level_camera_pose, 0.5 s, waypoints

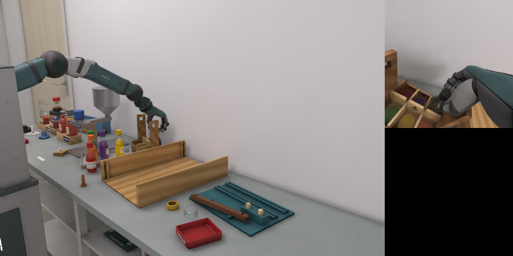R -173 417 1511, -9 97 22, 91 -1 41, 34, tips 15 22 125, 24 71 125, 6 71 125. Base. Camera 555, 0 26 97, 100 0 0
R457604628491597522591499541034t500500500i500500500m500500500 B500500500

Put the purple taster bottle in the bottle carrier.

R457601627491597522591499541037t500499500i500502500m500502500 B500500499
